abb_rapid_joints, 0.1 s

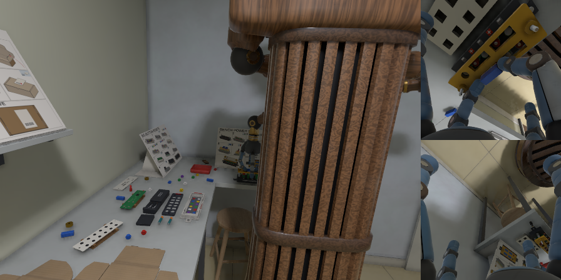R joints 81 88 -106 140 76 -81 -30, 428 -350 287, 0 0 -100, 0 100 0, 195, tips 0 -110 179, 109 0 179, 0 109 179, -109 0 179. L joints -69 82 130 122 -58 -63 24, 456 142 85, 0 0 -100, -4 -100 0, 39, tips 0 29 178, 115 0 177, 0 -30 178, -116 0 177. Torso joints 492. Base. Camera -856 294 553, 97 7 -23, 9 -100 4
T_ROB_R: MoveAbsJ [81.5,88.3,-106.1,140.0,76.3,-81.2,-30.1], vmax, fine, tool0;
T_ROB_R: g_MoveTo 195.4;
T_ROB_R: Set_thumb [0.0,-109.6,178.9];
T_ROB_R: Set_index [109.4,0.0,179.0];
T_ROB_R: Set_middle [0.0,109.4,179.0];
T_ROB_R: Set_ring [-109.4,0.0,179.0];
T_ROB_L: MoveAbsJ [-69.3,81.7,130.2,122.3,-58.2,-62.6,23.6], vmax, fine, tool0;
T_ROB_L: g_MoveTo 39.2;
T_ROB_L: Set_thumb [0.0,28.7,178.4];
T_ROB_L: Set_index [115.1,0.0,177.1];
T_ROB_L: Set_middle [-0.3,-30.1,178.3];
T_ROB_L: Set_ring [-115.9,0.0,177.0];
Set_torso [492.2];
Set_base [0.0,0.0,0.0];

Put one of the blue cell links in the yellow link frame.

T_ROB_L: MoveAbsJ [-69.2,82.6,129.0,123.6,-59.3,-63.5,23.1], vmax, fine, tool0;
T_ROB_L: g_MoveTo 41.0;
T_ROB_L: Set_thumb [0.0,30.2,178.5];
T_ROB_L: Set_index [118.2,0.0,175.6];
T_ROB_L: Set_middle [-0.3,-30.8,178.4];
T_ROB_L: Set_ring [-118.3,0.0,175.5];
Set_base [-0.2,0.0,0.0];
